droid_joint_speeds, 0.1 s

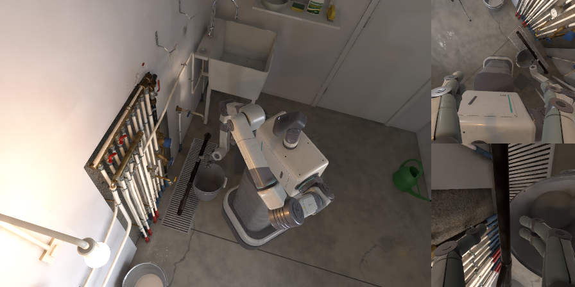R joints 7 57 -77 76 -32 -43 -24, 253 -498 355, 38 -36 -85, -60 61 -52, 56, tips 0 -37 145, 12 36 146, -12 36 146. L joints 136 8 -71 86 -57 113 1, 333 -63 1227, 0 0 -100, 0 -100 0, 126, tips 0 75 145, 12 -74 147, -12 -74 147. Torso joints 162. Camera 834 389 2225, -34 -44 -83, -87 49 9

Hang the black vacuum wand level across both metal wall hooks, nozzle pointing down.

[0.03, -0.07, 0.00, -0.13, -0.01, 0.07, 0.01, 0.57, 0.000, 0.030, -0.001, 0.000, -0.022, 0.000, 0.000, -0.022, 0.000, 0.00, 0.00, 0.00, 0.00, 0.00, 0.00, 0.00, 0.00, 0.000, 0.000, 0.000, 0.000, 0.000, 0.000, 0.000, 0.000, 0.000, 0.000]
